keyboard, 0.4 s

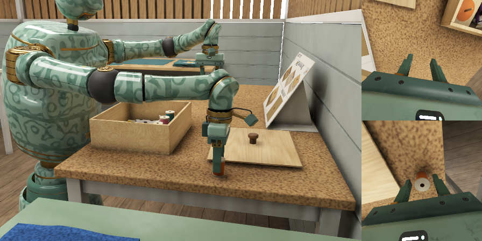R 103 367 819, 0 100 -1, -24 -1 -97, 55. L 118 240 1334, 0 100 0, -97 0 25, 46. Base. Camera 1202, 0 29 96, 100 0 0

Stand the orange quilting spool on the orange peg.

R> d1 x8
